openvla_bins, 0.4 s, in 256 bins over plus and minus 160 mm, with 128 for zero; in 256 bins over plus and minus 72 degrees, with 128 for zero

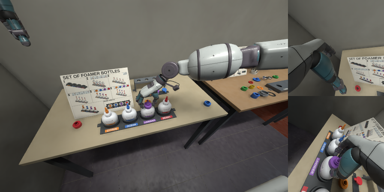R 25 53 615, 0 72 69, -99 9 -9, 49, tips 22 24 153, 34 92 154, 9 93 154. L -431 -210 341, 0 73 68, 72 47 -51, 119, tips 21 14 152, 30 -130 154, 6 -130 154. Base. Head -14 44. Camera 585, 0 -72 -69

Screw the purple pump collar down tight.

128 128 128 128 128 128 91 128 127 128 128 126 128 129 123 128 128 128 128 128 128 128 255 128 128 128 128 128 128 128 128 128 128 128 128 128 128
